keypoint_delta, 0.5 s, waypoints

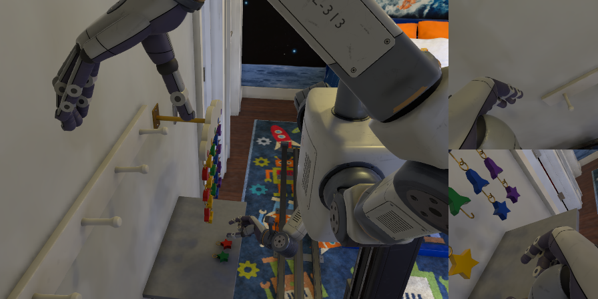R 24 1032 1095, -94 31 12, 13 1 99, 32, tips 15 15 125, 15 79 126, 6 44 74, -10 41 65, -21 40 59. L -100 199 395, 0 100 0, 100 0 -1, 96, tips 15 12 123, 21 -106 124, 4 -106 125, -13 -107 122, -28 -104 102. Base. Camera 1120, 0 53 85, 100 0 0

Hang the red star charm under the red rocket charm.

R474478503585619486587618495t500499500i500501500m500500500r500500500l500499501 L500500500 B500500500
